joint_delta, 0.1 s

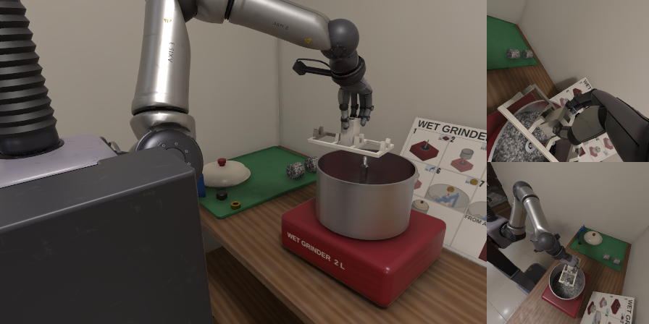R joints 155 14 -109 110 67 -47 -66, 68 -590 324, 1 1 -100, 21 -98 0, 25, tips 13 22 104, 18 59 105, 3 60 105, -11 53 102. Torso joints 821. Base. Camera -396 -7 532, 78 -50 -38, -56 -83 -6

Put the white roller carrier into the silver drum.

R494522455504499515534485t501516496i499489497m500493498r500500500 B500500500
